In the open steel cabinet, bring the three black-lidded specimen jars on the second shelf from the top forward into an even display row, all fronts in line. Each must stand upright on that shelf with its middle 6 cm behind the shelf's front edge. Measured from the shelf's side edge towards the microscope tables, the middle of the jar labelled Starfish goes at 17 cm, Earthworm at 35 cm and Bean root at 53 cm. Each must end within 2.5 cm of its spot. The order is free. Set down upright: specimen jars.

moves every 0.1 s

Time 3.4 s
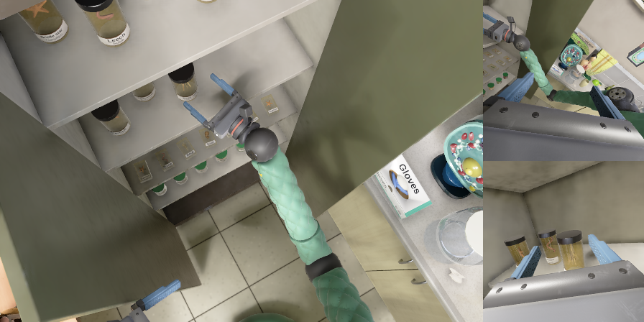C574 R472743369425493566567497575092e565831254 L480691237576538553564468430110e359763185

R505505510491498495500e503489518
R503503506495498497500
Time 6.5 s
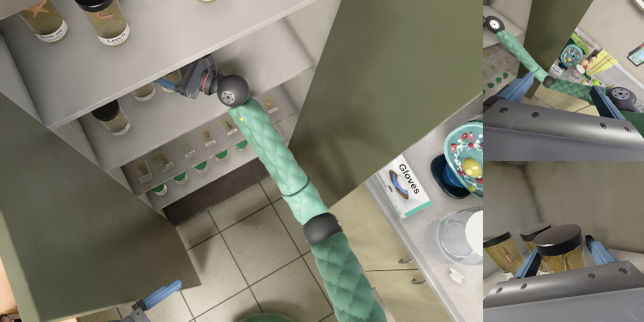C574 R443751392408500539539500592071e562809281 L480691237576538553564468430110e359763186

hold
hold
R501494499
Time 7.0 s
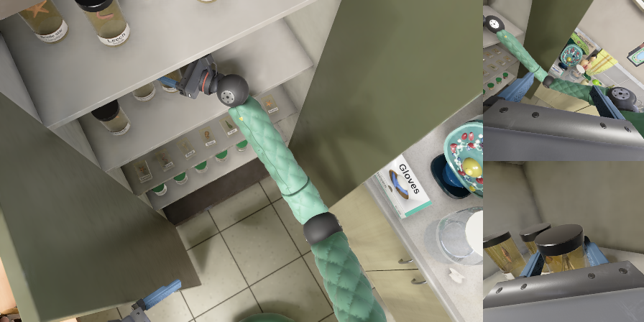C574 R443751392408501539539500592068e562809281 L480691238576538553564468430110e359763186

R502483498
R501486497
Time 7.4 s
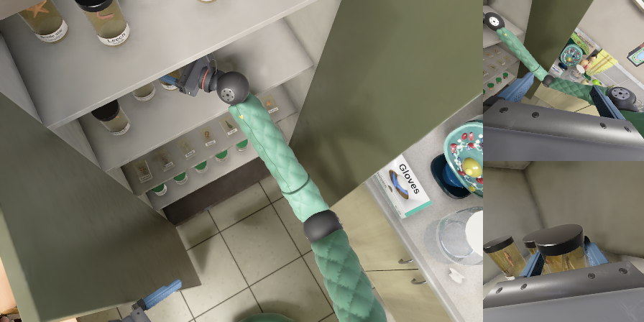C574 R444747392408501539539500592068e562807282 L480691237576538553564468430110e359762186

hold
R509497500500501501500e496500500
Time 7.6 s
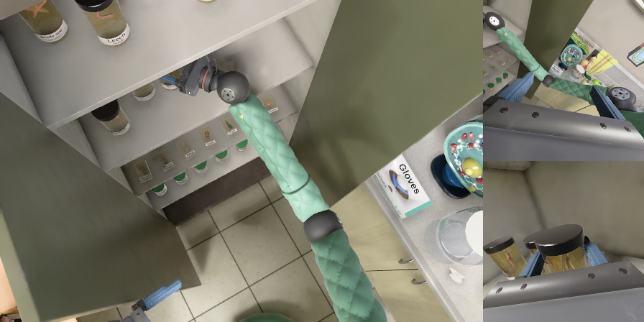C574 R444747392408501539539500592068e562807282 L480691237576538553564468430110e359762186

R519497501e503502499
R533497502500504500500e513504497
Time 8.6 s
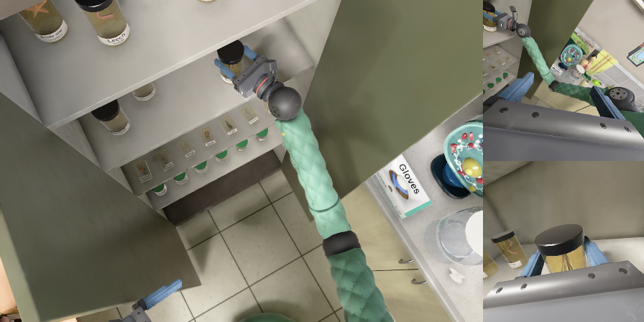C574 R489747398429501570570500571068e578821268 L480691237576538553564468430110e359763186

R545503504501508501500
R534503503
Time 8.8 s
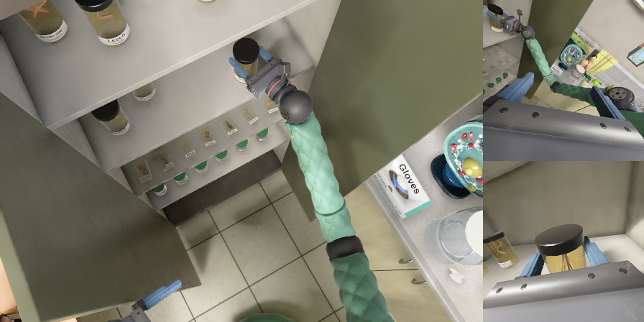C574 R502749400435500576576500565068e582823266 L480691237576538553564468430110e359763186

R522502501500502500500
R511503500
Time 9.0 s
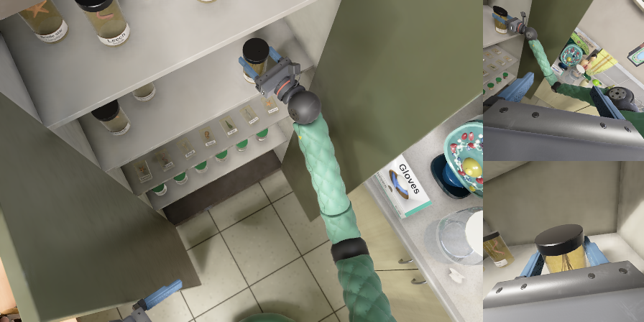C574 R507750400436500577577500564068e585824265 L481691237576538553564468430110e359763185

R505502499
R501500498
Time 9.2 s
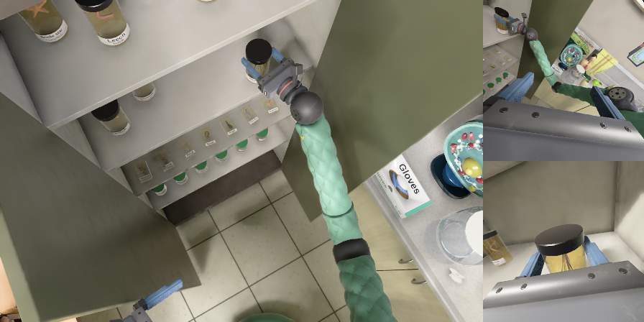C574 R508751401437501577577500563068e586824264 L481691237576538553564468430110e359763185

hold
hold
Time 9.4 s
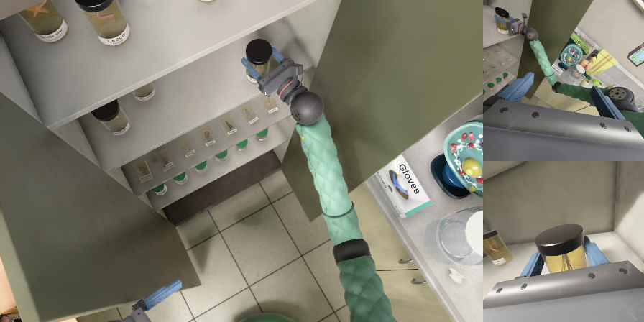C574 R508751400437500577577500563068e586824264 L480691237576538553564468430110e359763185

R500499499
R500497499
hold
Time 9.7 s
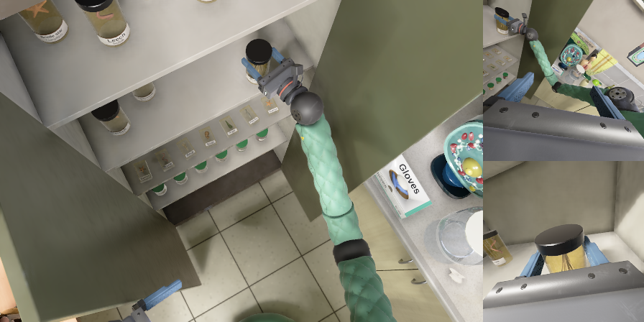C574 R508751400437500577577500563068e586824264 L480691237576538553564468430110e359763185

hold
hold
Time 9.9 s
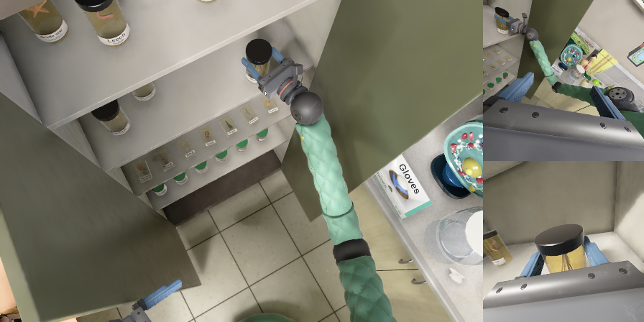C574 R508751401437500577577500563068e586824264 L480691237576538553564468430110e359763185

R500499498500500500524
hold
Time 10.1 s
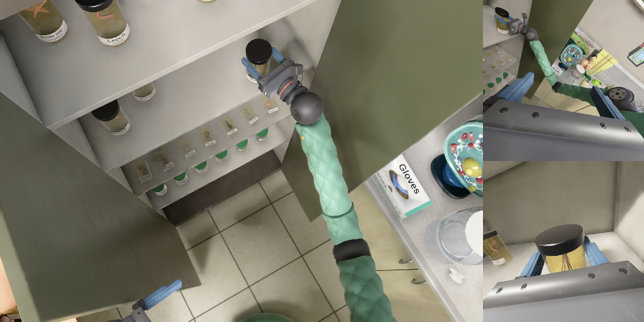C574 R508751401437500577577500563078e586824264 L480691237576538553564468430110e359763185

hold
hold
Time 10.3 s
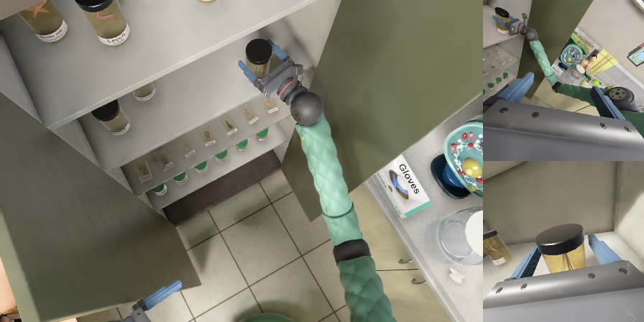C574 R508751400437500577577500563092e586824264 L480691237576538553564468430110e359763185

R501498498
R504498494499500499500
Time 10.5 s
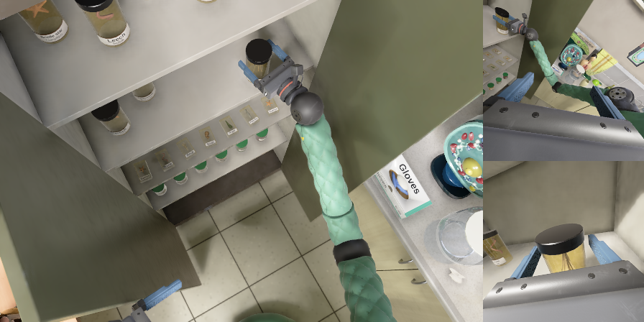C574 R509751400437500577577500563092e586824264 L480691237576538553564468430110e359763185

R509499487499500498500
R514499474497500497500
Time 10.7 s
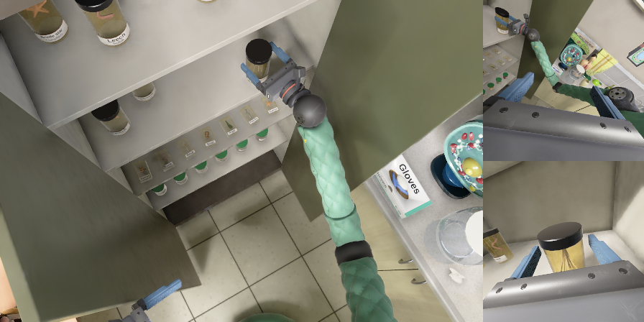C574 R510752398437502577577500563092e588825263 L480691237576538553564468430110e359763185

R517497462496499496500 L501498498
R509495457495498495500
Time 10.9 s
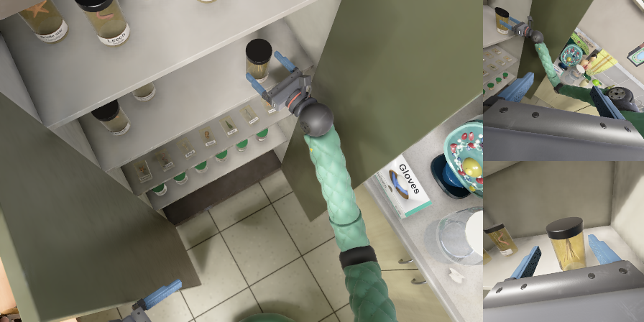C574 R514751389436507577577499564092e592827260 L480691237576538553564468430110e359763186

R496496458494497494500
R477497462494495493500
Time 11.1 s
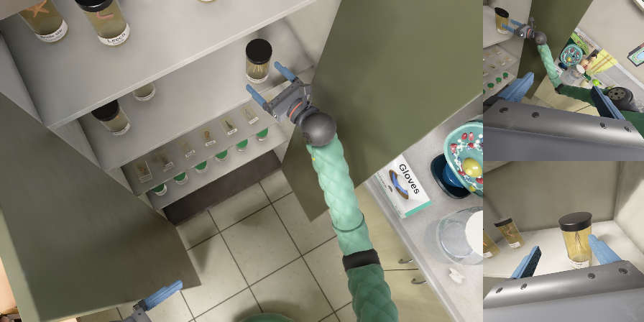C574 R513751380435513575575499566092e594828258 L481691237576538553564468430110e359763185

R462497469494494493500
R451496478494493493500
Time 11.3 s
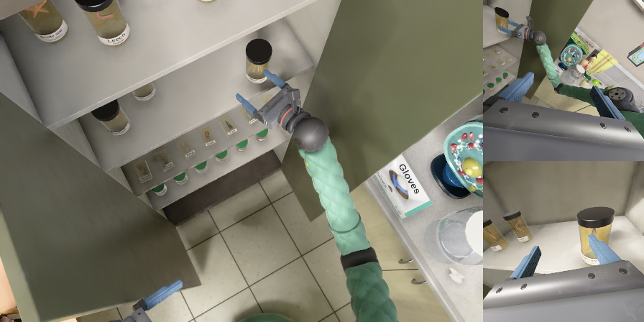C574 R504750375433520571572498569092e592827259 L480691237576538553564468430110e359763185

R445496486494492493500
R443496493494492494500e466483525
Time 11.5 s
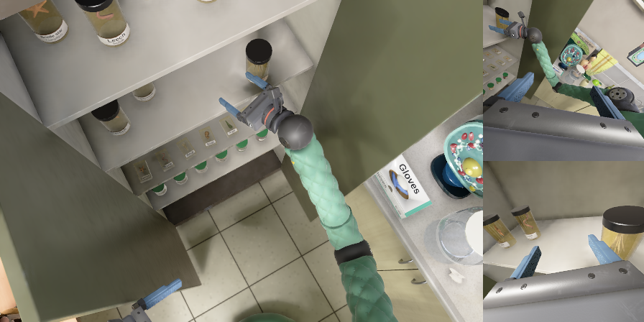C574 R492750373430526566568498573092e587824264 L480691238576538553564468430110e359763186

R445496496495492495500e463482524
R446496497495492495500e464480524
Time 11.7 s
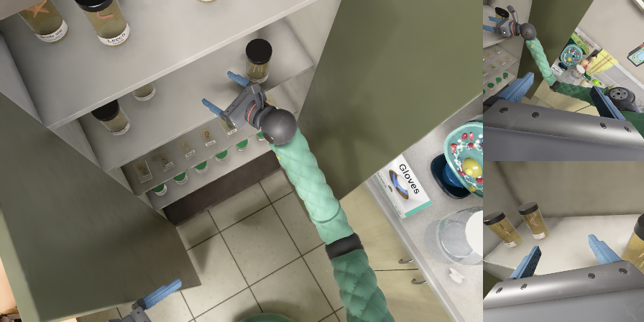C574 R480750373427531561564498577092e580821269 L480691238576538553564468430110e359763186

R446496499495493494500e464478525
R445495500495493495500e462476524
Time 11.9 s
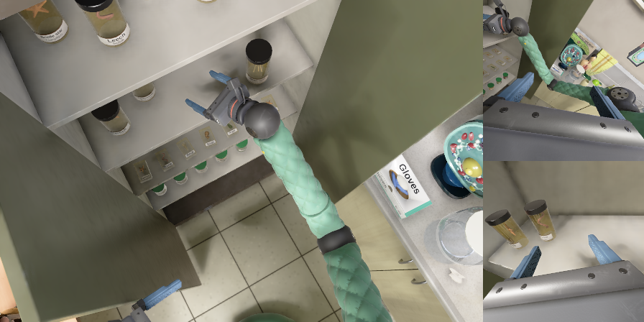C574 R469749373426536556560498580092e573817273 L480691237576538553564468430110e359763186

R445496501495492495500e461476522
R451497501496493495500e464476519
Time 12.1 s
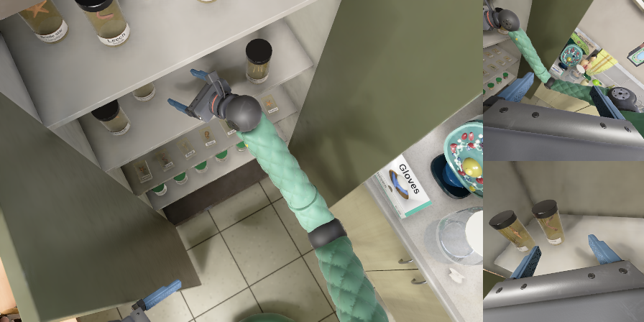C574 R457749373424541551555499583092e566812278 L480691237576538553564468430110e359763186

R459497501496494496500e469479515
R469497501497496497500
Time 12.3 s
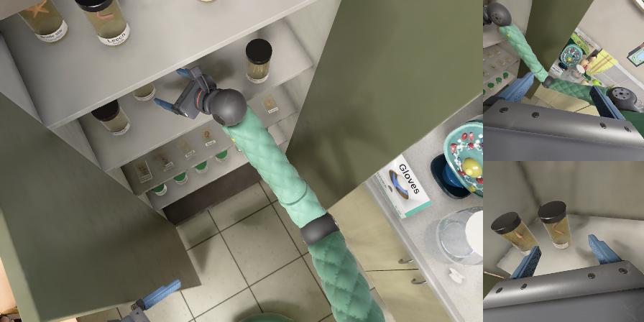C574 R448749374424545546552500586092e560808281 L480691237576538553564468430110e359763186

R479497500498497498500
R491497499
